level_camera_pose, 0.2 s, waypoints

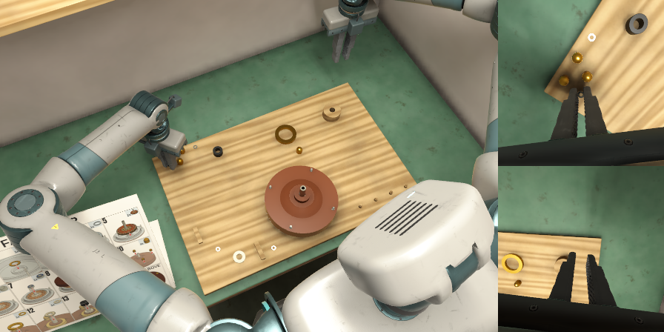R 226 952 823, 0 100 0, 95 0 33, 19. L -247 1081 564, 0 100 0, 92 0 -40, 10. Base. Camera 1128, -2 89 45, 100 3 0
R557738456500600500595500533019 L438770391500600500592500460010 B500500500

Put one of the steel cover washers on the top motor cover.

L452762386500600500592500460008
